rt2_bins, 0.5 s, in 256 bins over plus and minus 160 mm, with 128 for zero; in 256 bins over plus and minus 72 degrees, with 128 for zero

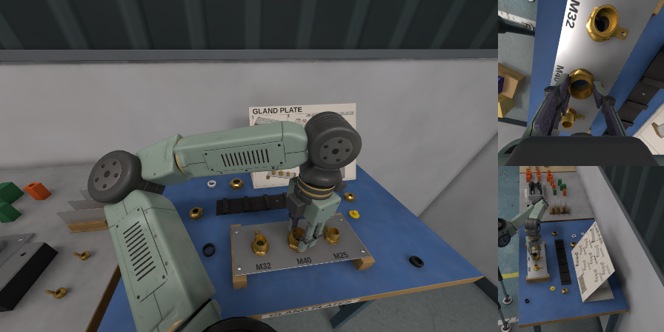R 453 -161 963, 0 0 -100, 95 31 0, 38. Base. Camera 243 -11 1323, 81 -11 -58, -13 -99 0

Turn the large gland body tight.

0 128 129 128 128 128 23 194 128 128 128
